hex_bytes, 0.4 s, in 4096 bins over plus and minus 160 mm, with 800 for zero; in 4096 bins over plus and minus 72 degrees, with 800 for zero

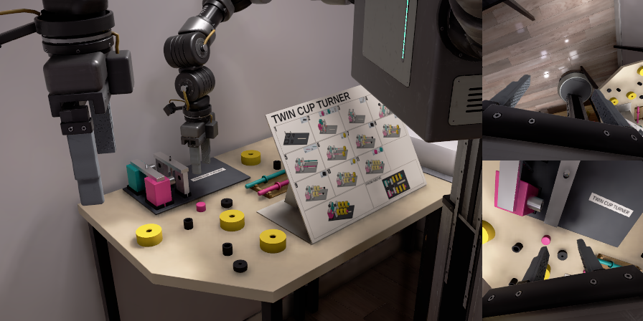R -121 564 1211, 0 100 0, 32 0 95, 51. L -155 229 498, 0 100 0, -12 0 99, 110. Camera 668, -2 42 91, 100 4 0

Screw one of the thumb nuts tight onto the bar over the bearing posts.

54E721A6C7FA80659A894801801800800800800000
